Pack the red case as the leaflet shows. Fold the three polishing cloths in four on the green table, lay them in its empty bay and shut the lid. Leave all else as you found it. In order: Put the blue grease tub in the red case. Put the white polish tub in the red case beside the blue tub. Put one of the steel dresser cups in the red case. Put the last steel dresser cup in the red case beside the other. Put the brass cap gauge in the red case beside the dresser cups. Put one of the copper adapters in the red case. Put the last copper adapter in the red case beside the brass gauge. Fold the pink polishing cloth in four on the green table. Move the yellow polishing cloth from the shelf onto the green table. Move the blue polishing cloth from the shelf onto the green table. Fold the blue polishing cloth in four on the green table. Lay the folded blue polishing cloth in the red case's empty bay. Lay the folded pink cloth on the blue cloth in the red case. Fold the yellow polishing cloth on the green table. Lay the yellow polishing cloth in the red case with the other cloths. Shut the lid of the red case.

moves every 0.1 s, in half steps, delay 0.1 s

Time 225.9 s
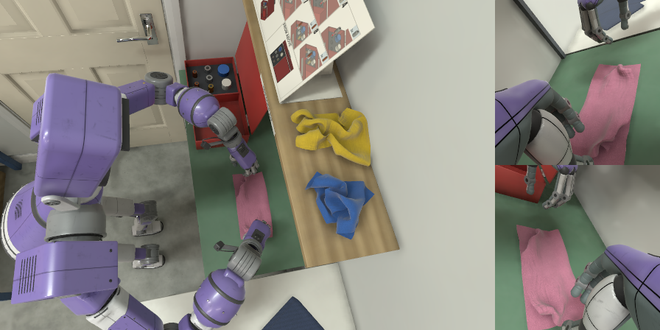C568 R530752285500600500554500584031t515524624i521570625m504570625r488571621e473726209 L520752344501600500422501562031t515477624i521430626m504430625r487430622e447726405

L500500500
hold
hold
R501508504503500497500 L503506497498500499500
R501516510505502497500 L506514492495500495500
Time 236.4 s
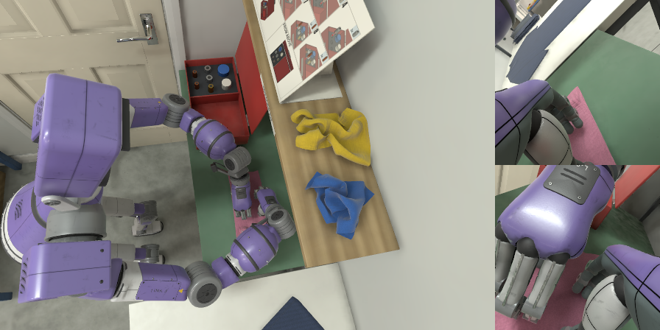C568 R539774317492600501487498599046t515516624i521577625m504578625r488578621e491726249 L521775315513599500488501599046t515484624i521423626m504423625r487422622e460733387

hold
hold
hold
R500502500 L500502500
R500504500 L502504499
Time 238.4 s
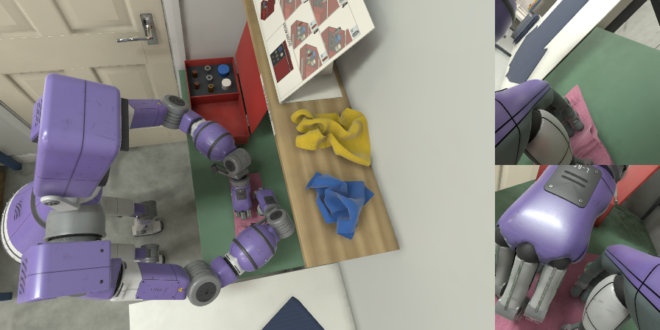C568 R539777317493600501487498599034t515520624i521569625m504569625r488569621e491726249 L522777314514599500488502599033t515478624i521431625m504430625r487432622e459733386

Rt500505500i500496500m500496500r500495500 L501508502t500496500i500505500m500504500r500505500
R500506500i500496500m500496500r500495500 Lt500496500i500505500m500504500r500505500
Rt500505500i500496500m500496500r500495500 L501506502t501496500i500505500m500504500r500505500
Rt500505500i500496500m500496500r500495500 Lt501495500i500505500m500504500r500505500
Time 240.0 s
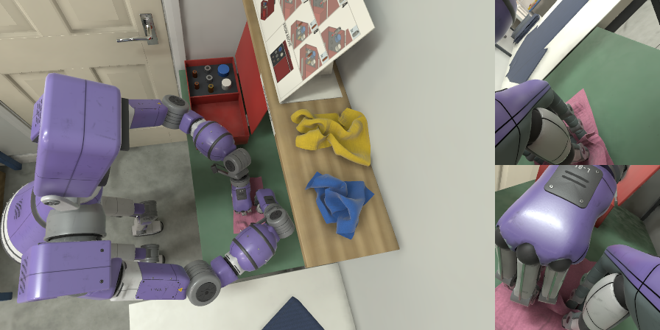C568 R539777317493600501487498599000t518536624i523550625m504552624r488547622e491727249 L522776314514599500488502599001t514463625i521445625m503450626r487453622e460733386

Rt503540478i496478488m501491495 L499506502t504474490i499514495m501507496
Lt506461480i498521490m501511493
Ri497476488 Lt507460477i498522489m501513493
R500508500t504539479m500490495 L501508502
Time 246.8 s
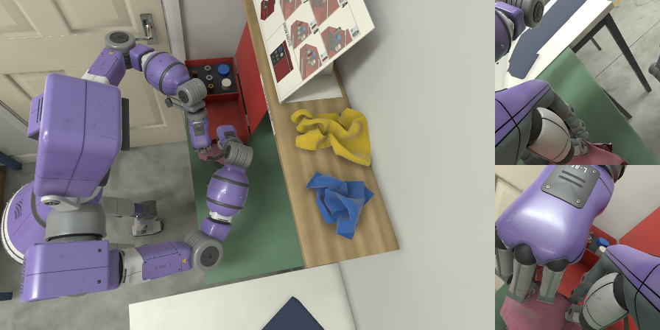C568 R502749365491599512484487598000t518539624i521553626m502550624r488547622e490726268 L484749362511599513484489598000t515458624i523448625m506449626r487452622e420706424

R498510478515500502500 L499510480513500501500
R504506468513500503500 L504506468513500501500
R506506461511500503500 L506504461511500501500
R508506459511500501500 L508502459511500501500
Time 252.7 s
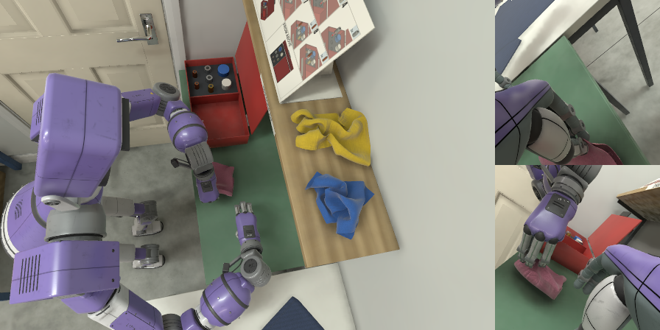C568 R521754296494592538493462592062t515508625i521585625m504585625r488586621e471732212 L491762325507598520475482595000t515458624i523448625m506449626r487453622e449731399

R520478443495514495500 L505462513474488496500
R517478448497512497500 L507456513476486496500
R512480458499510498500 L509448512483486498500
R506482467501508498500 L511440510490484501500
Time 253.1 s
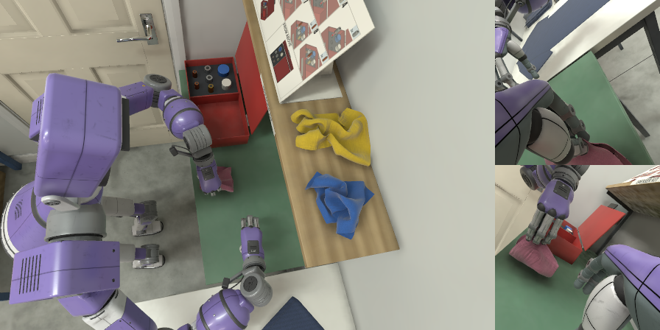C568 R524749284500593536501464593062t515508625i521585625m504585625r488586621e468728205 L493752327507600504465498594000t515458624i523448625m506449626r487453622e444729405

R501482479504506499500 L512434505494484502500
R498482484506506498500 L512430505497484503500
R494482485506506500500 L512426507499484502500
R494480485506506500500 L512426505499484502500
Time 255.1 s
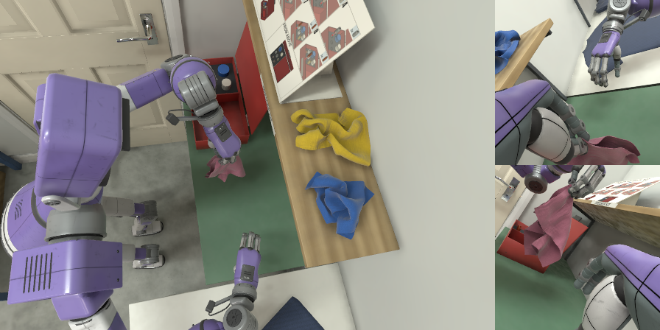C568 R522735273509587549516450585062t515508625i521585625m504585625r488586621e455722192 L502697331500600500430500571000t515458624i523447625m506449626r487453622e468698401

hold
hold
hold
hold
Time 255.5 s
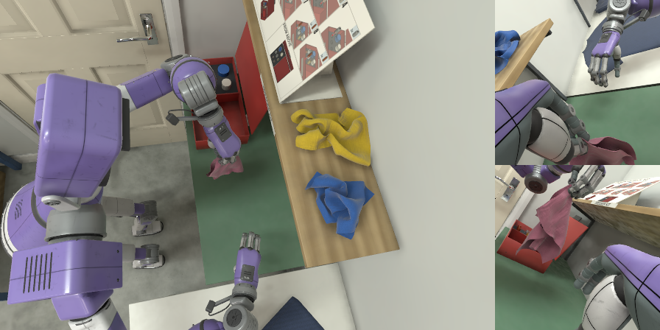C568 R522735273509587549516450585062t515508625i521585625m504585625r488586621e455722192 L502697331500600500430500571000t515458624i523447625m506449626r487453622e468698401

hold
R499500498
hold
hold
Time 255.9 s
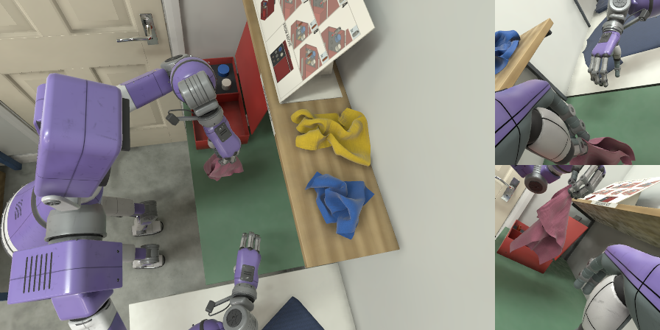C568 R522735273509587549516450585062t515508625i521585625m504585625r488586621e455722192 L502697331500600500430500571000t515458624i523447625m506449626r487453622e468698401

hold
hold
hold
hold
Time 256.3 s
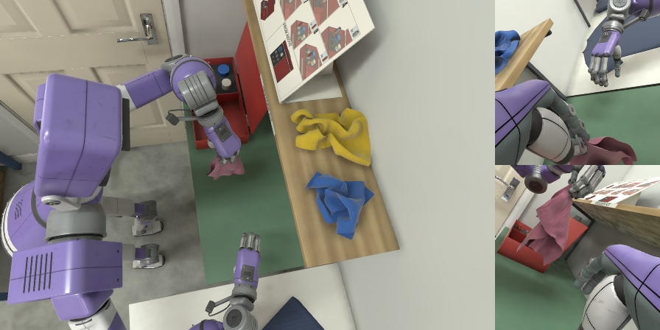C568 R522735273509587549516450585062t515508625i521585625m504585625r488586621e455722192 L502697331500600500430500571000t515458624i523447625m506449626r487453622e467698401

hold
hold
hold
hold
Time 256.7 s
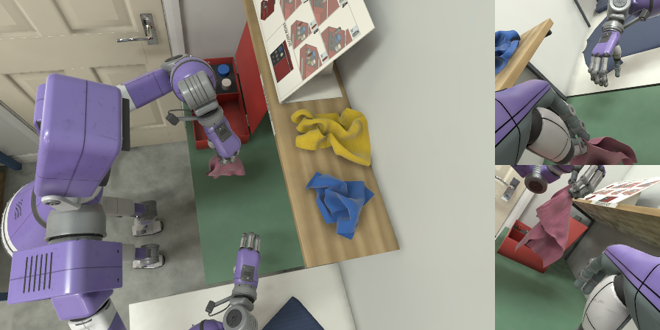C568 R522735273509587549516450585062t515508625i521585625m504585625r488586621e455722192 L502697331500600500430500571000t515458624i523447625m506449626r487453622e468698401

hold
hold
hold
hold
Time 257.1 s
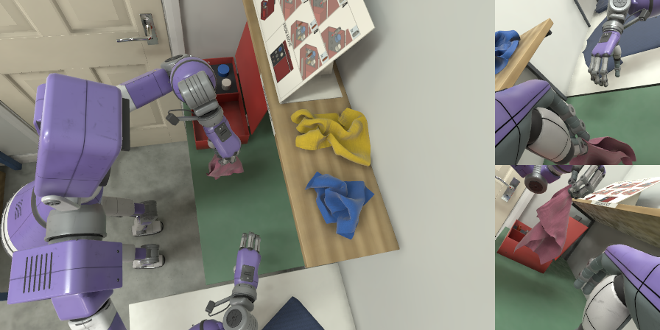C568 R522735273509587549516450585062t515508625i521585625m504585625r488586621e455722192 L502697331500600500430500571000t515458624i523447625m506449626r487453622e468698401

hold
hold
hold
hold
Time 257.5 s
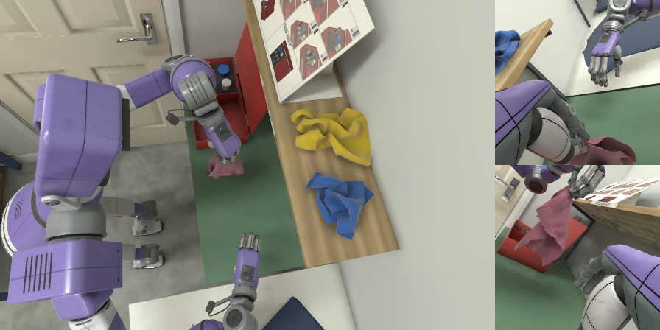C568 R522735273509587549516450585062t515508625i521585625m504585625r488586621e455722192 L502697331500600500430500571000t515458624i523447625m506449626r487453622e468698401

hold
hold
hold
hold
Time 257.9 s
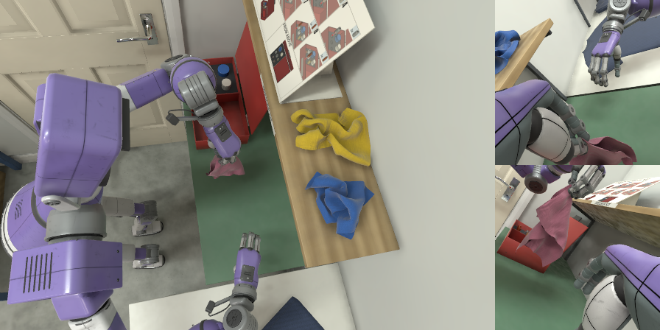C568 R522735273509587549516450585062t515508625i521585625m504585625r488586621e455722192 L502697331500600500430500571000t515458624i523447625m506449626r487453622e468698401

hold
hold
hold
hold
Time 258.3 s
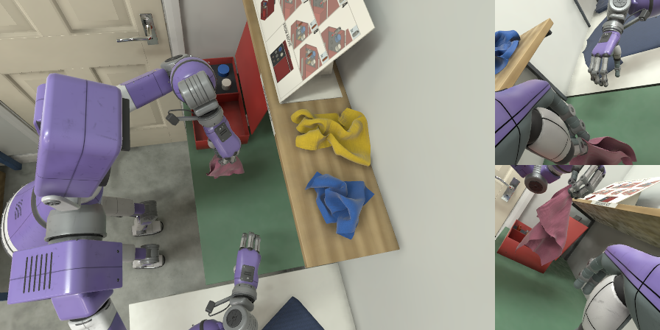C568 R522735273509587549516450585062t515508625i521585625m504585625r488586621e455722192 L502697331500600500430500571000t515458624i523447625m506449626r487453622e468698401

hold
hold
hold
hold
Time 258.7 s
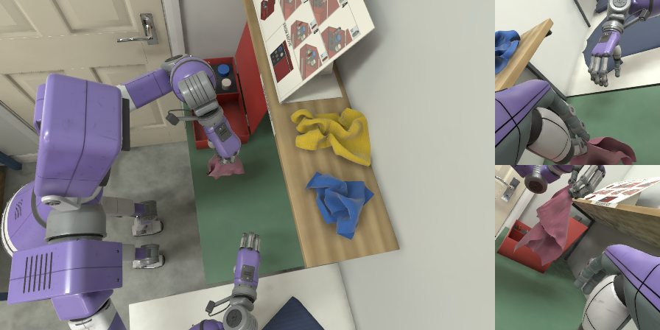C568 R522735273509587549516450585062t515508625i521585625m504585625r488586621e455722192 L502697331500600500430500571000t515458624i523447625m506449626r487453622e468698401

hold
hold
hold
hold
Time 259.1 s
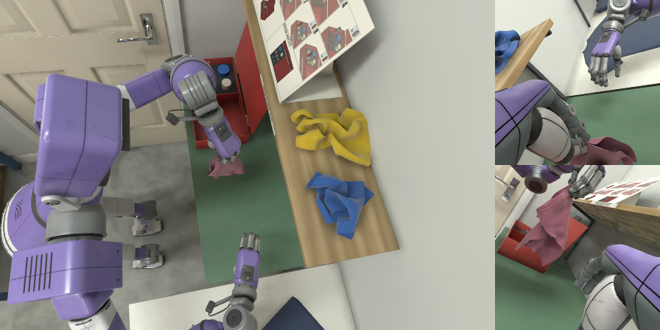C568 R522735273509587549516450585062t515508625i521585625m504585625r488586621e455722192 L502697331500600500430500571000t515458624i523447625m506449626r487453622e468698401

hold
hold
hold
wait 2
R494498510501500496500r500498500 L503502503
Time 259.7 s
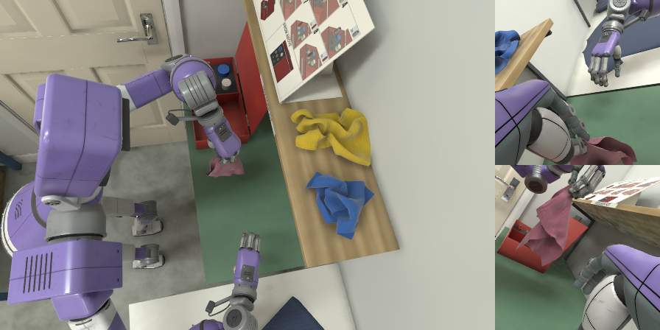C568 R522735273509587549516450585062t515508625i521585625m504585625r488586621e455722192 L502697331500600500430500571000t515458624i523447625m506449626r487453622e468698401

R489494520499498490500t500508500i500496500m500498500 L508504506
R479488532497496482500t500502500i500498500r500498500 L512506513498498499500
R472484544496496476500t500508500i500495500m500497500 L515508517
R468482552496496470500t500498500i500501500m500499500 L517510518497496497500
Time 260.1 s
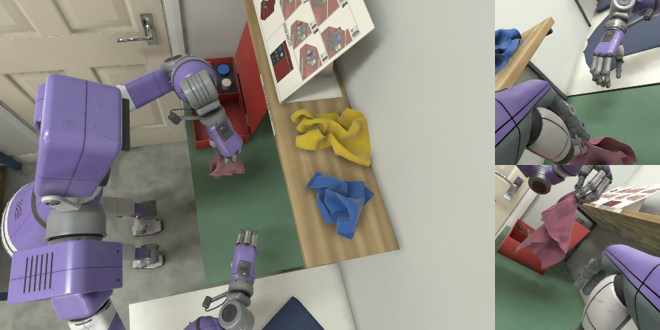C568 R519733278517586548509450586056t515512625i521583625m504584625r488584622e454722192 L504698333500600499429501571000t515458624i523447625m506449626r487453622e466700402

R467480554496494470500t500498500i500501500 L519510518
R467480554496494470500 L517508518498498499500
R467480554496494470500 L518510520498496499500
R467482554496496470500 L520510520499496496500
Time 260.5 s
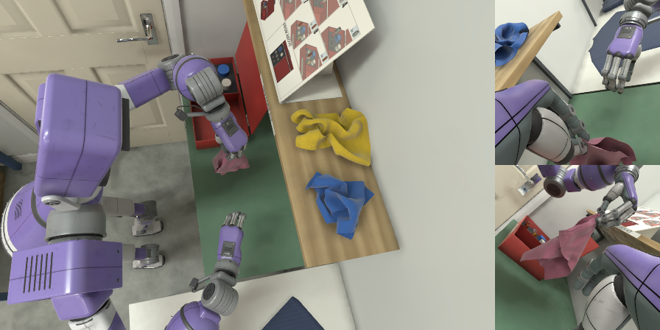C568 R512728291536581546493454588056t515511625i521583625m504583625r488584622e456723193 L508701337502600497427503569000t515458624i523447625m506449626r487453622e463702404

R467482556496496470500 L519510518499498496500
R470484558497496472500 L515510517498498499500
R474486558498498476500 L514508515498496499500
R479488561498502478500 L514504513
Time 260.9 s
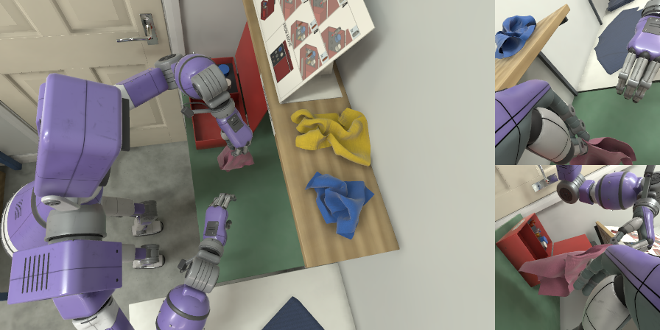C568 R507725302550575544483458589057t515511625i521583625m504583625r488584622e460728199 L512703340503600496426505568000t515458624i523447625m506449626r487453622e461704406

R482488565499504480500 L511504512499498498500
R482488565501504481500 L509506512499498496500
R484490566501504481500 L510506514t506463478
R486490566501504481500 L509504512498498499500
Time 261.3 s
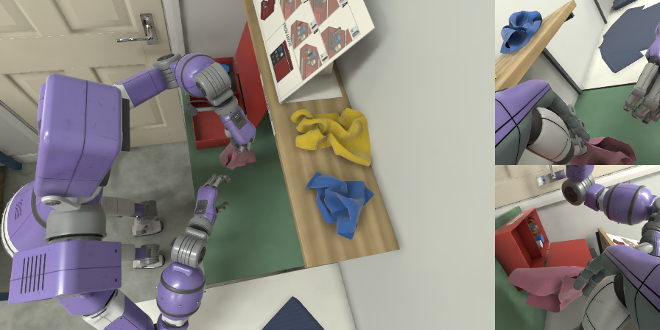C568 R503722316561566543479461590057t515511625i521583625m504583625r488584622e467738214 L514704343505600495425507566000t515458624i523448625m506449626r487453622e460705407

R486490566501504481500 L509504512498498499500
R483490562500504484500 L509504512
R482490556500504484500 L509504510499498498500
R486492543501504487500 L506504507
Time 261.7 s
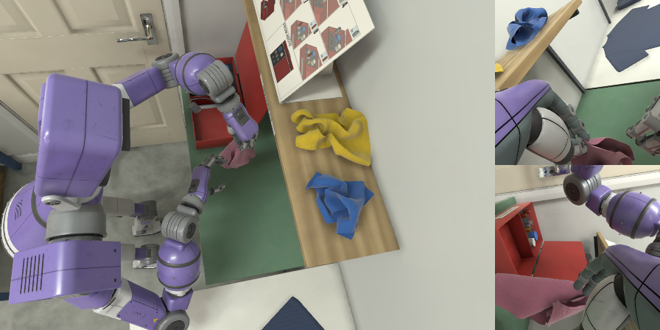C568 R500719331572556540477465591057t515511625i521583625m504583625r488584622e470745232 L517705346506600494425509565000t515458624i523448625m506449626r487453622e458706408

R492494525500502492500 L503502503
R495498514 L502500501
hold
R500500500 L500500500
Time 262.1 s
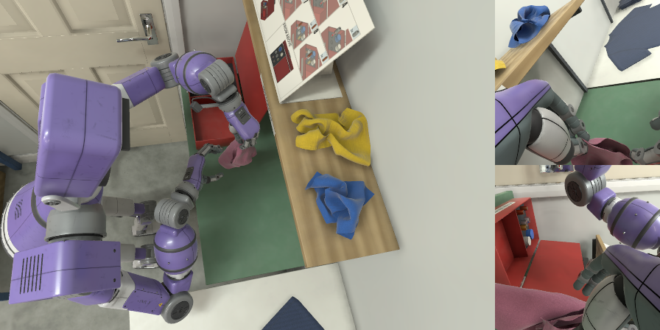C568 R499719335574554540476466591057t515511625i521583625m504583625r488584622e470746237 L517705346507600494424509565000t515458624i523448625m506449626r487453622e458706408

hold
hold
hold
hold
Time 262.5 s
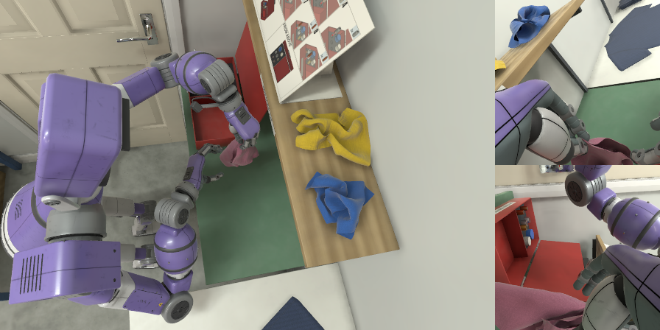C568 R499719335574554540476466591057t515511625i521583625m504583625r488584622e470746237 L517705346507600494424509565000t515458624i523448625m506449626r487453622e458706408

hold
hold
hold
hold
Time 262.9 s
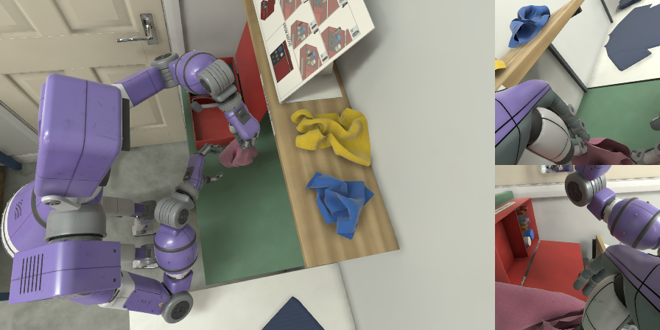C568 R499719335574554540476466591057t515511625i521583625m504583625r488584622e470746237 L517705346507600494424509565000t515458624i523448625m506449626r487453622e458706408

hold
hold
hold
hold
